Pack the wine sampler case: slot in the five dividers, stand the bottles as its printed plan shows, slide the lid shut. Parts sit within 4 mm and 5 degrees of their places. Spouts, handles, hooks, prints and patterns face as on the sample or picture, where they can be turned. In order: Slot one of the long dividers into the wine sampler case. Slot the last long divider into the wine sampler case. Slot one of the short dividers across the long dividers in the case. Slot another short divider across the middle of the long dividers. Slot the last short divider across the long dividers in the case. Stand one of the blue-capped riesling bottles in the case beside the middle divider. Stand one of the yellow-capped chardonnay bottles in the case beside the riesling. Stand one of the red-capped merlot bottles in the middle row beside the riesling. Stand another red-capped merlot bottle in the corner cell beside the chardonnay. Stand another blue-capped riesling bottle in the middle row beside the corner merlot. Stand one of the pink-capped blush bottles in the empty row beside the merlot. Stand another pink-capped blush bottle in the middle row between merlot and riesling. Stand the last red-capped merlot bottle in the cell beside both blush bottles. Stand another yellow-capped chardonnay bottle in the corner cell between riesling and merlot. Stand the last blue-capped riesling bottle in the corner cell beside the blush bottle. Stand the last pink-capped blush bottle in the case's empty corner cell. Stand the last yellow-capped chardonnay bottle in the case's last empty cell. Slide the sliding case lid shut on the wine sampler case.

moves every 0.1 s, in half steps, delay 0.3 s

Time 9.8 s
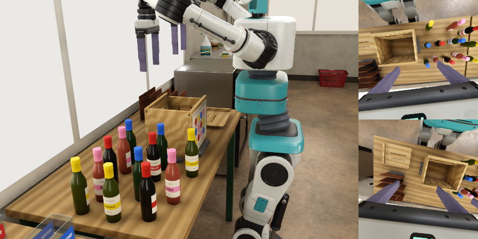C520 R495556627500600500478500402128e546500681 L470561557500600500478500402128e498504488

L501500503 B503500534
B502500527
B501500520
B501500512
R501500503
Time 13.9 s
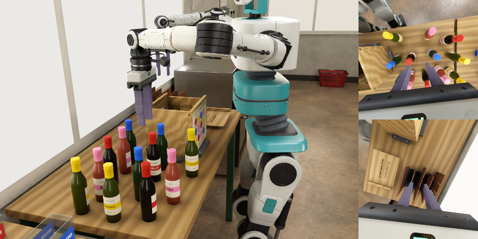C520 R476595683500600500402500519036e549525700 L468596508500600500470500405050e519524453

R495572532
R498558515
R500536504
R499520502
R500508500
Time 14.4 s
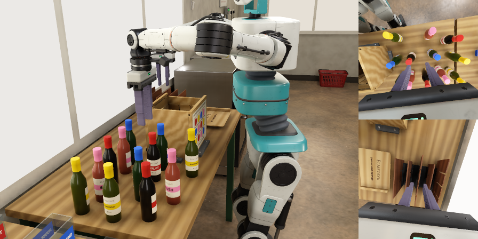C520 R474612693500600500405500530032e548530701 L468596508500600500470500405050e519524453

R500502500500502500500
hold
hold
R502510501500500500495
R501524503500500500487
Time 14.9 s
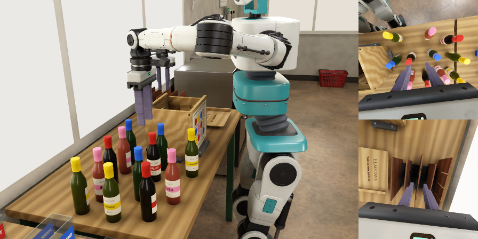C520 R474615693500600500405500531032e547531701 L468596508500600500470500405050e519524453

R501540503
R501548503500502500484
R502542501
R500530500
R500516500
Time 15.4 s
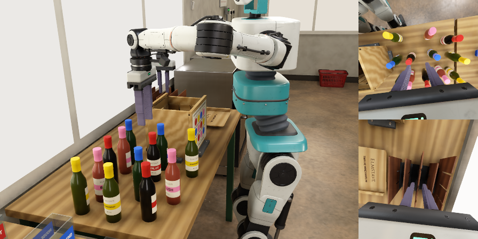C520 R475623693500600500405500531016e546533700 L468596508500600500469500405050e519524453

hold
hold
R500498500500500500484
hold
hold
hold
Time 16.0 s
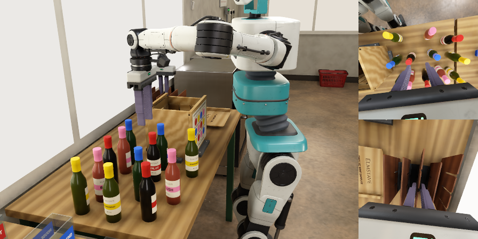C520 R475627693500600500405500532016e545535700 L468596508500600500470500405050e519524453

hold
hold
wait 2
R500486500
R500466500
R500438500
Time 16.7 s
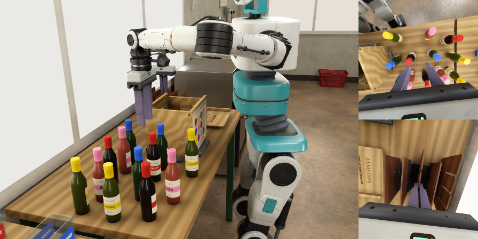C520 R475627693500600500405500532003e545535700 L468596508500600500470500405050e519524453

R500414500
R500400500
R500394500
R498394499e505466496
R499394497
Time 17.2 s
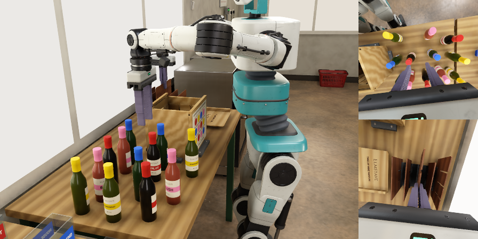C520 R475608693500600500405500532003e549531701 L468596508500600500470500405050e519524453

R501394491501498498500
R503398483501496498500
R506410459500496500500
R507426432500494500500
R510452413500494500500e489470487
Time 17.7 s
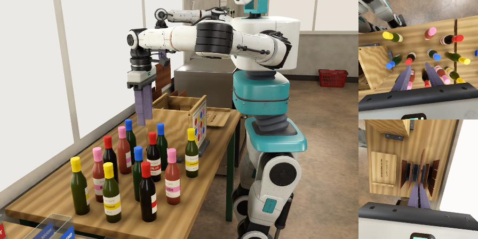C520 R475579691500600500405500530003e549522699 L468596508500600500470500405050e519524453

R511476399500494500500e488474486
R513492396e483480485
R514498394498496499500e480482483
R513500392498494499500e473480479
R513502392498494499500e469478474
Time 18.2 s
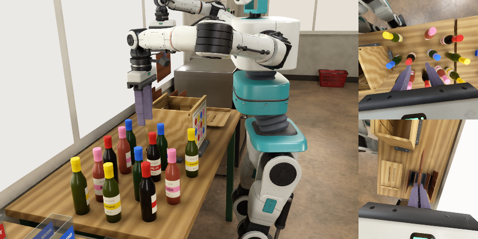C520 R478567667500600501403499526003e546515696 L468596508500600500470500405050e519524453

R512502393498494499500e467474469
R512500393497494501500
R512498393497494501500
R514500394498494499500
R514500394
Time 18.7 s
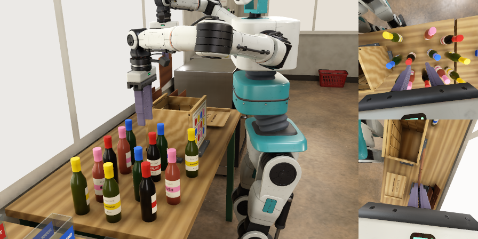C520 R482567637500600501402500520003e537508688 L468596508500600500470500405050e519524453

R512500393499496502500e459470439
R512500393499494502500e462470434
R512498398498494499500e462478434
R510502413498496499500e468484440
R507506432
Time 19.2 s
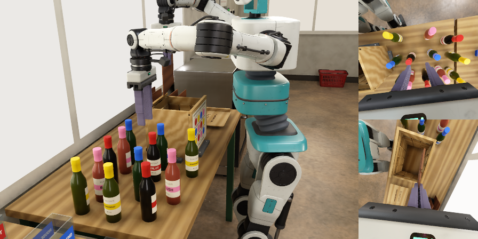C520 R486567607500600501401500515003e525500671 L468596508500600500469500405050e519524453

R506514459
R501520482
R500520496
R500512500
hold
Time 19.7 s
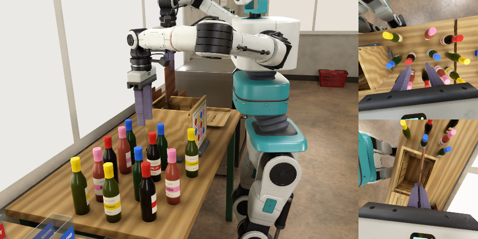C520 R487570592500600500401500514003e518499660 L468596508500600500469500405050e519524453

R500502500
hold
hold
R500512504
R500528504
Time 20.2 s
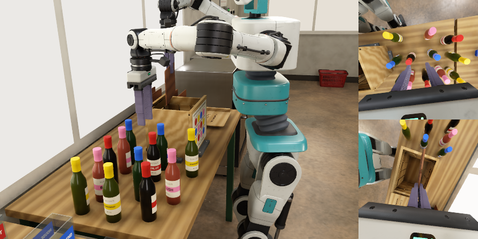C520 R487572591500600500401500514003e518499660 L468596508500600500470500405050e519524453

R501538503
R499542502500502500500
R500538500500512500500
R500532500500522500500
R500530500500522500500
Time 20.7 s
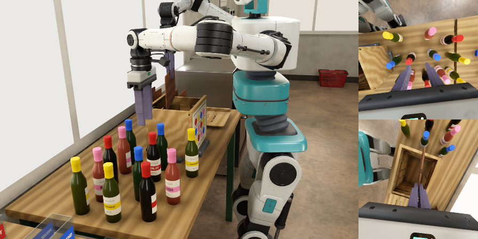C520 R487580592500600500401500514003e516502661 L468596508500600500470500405050e519524453

R500530500500518500500
R500530500
R500534500e495506497
R500548500
R500564500
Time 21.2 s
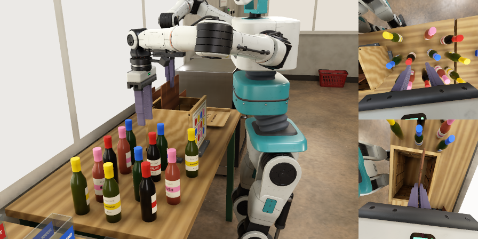C520 R487589592500600500405500530003e514505660 L468596508500600500470500405050e519524453

R500578500
R500584500
R502586501
R502582501e481536489
R500566500e485528486
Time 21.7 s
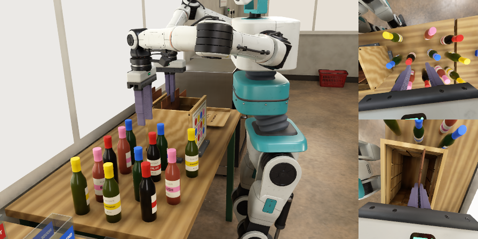C520 R487608592500600500405500530003e510513658 L468596508500600500470500405050e519524453

R500550500e488522488
R500538500
R500526500
R500512500
hold
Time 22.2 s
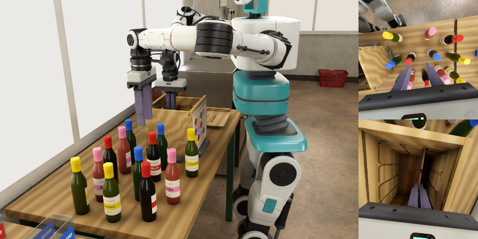C520 R487625592500600500405500530003e506521655 L468596508500600500469500405050e519524453

R500500500
hold
R500500500500500500511
hold
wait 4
R500498500
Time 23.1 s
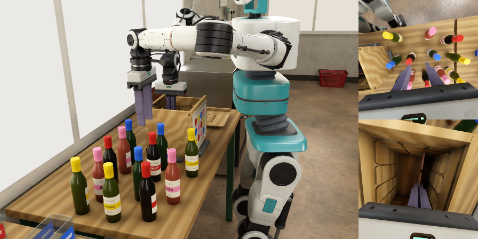C520 R487627592500600500405500530013e505522655 L468596508500600500470500405050e519524453

R500486500
R500468500
R500442500
R500420500
R499408506
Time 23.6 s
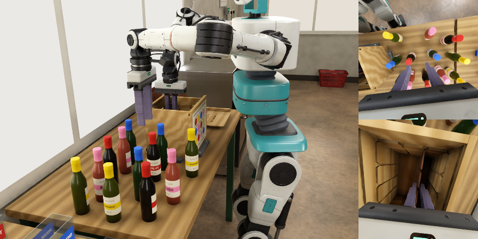C520 R487623592500600500405500530014e506520655 L468596508500600500470500405050e519524453

R496410514
R488432537e531470534
R478460564500502500503e533486547
R471484585e534504560
R467496595500500500505e536514561
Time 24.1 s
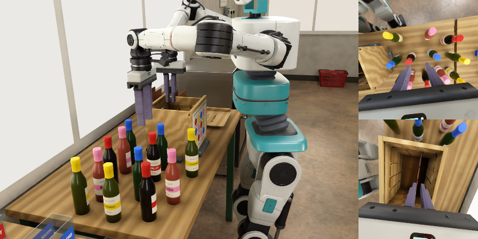C520 R486601596500600500405500530014e513510662 L468596508500600500470500405050e519524453

R467502599e536518556
R467502599e535518551
R466502601e534518545
R466502601501500498504e530518539
R466502601
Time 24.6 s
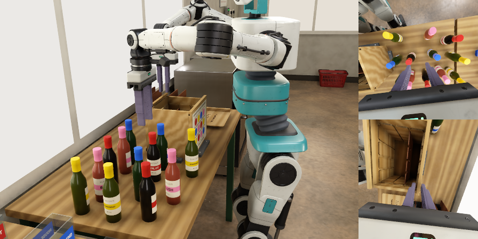C520 R477599622500600499405500531019e524513679 L468596508500600500470501405050e519524453

R467502599502500501500
R467500599
R467500599502500501504
R465502598
R464502600e504506505
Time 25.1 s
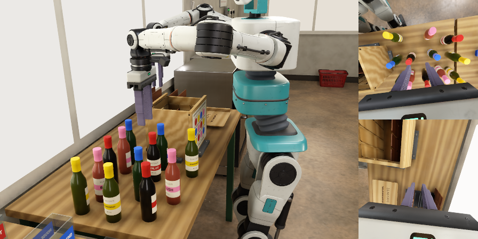C520 R468599650500600499405500531023e531519689 L468596508500600500470500405050e519524453

R467500599
R467500599502500501504
R465504598
R465510595
R470530587
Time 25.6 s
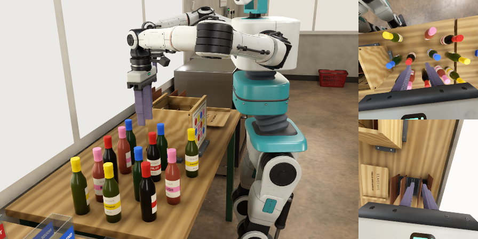C520 R459599678500600499405501531031e532522690 L468596508500600500470500405050e519524453

R475550574
R481560547
R490558522
R496540507
R498520499
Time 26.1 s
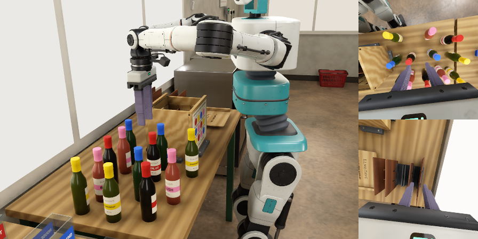C520 R451609699501600499405501531031e524531686 L468596508500600500470500405050e519524453

R498508499
hold
hold
hold
R500512500500500500496
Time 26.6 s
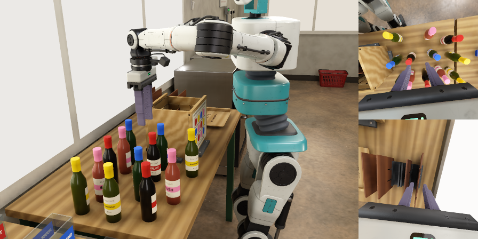C520 R451615700500600500405500531031e523534685 L468596508500600500470500405050e519524453

R500526500500500500488
R500540500
R500546500500500500485
R500542500
R500530500
R500516500
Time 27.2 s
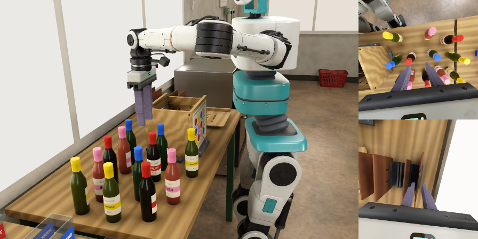C520 R451622700500600500405500531016e522538684 L468596508500600500469500405050e519524453

hold
hold
R502500501500500500484
hold
hold
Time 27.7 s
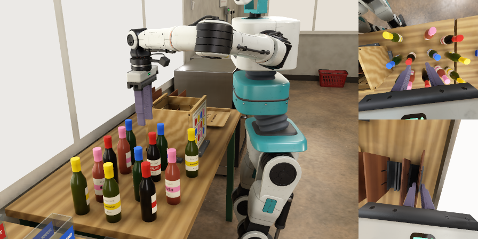C520 R451627700500600500405500531016e521540684 L468596508500600500469500405050e519524453

hold
hold
hold
hold
hold
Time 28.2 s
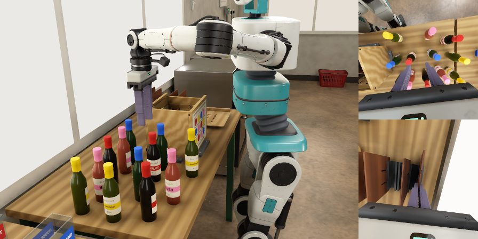C520 R451627700500600500405500531003e521540684 L468596508500600500470500405050e519524453

R500484500
R500464500
R498438499
R500418500e505456503
R500402500
R501396498
R500394500
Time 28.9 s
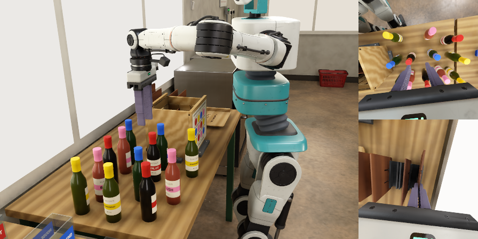C520 R451617700500600500405500531003e523533685 L468596508500600500470500405050e519524453

R500394500
R501396494
R506398485500498500500
R514408464500496500500
R525424443
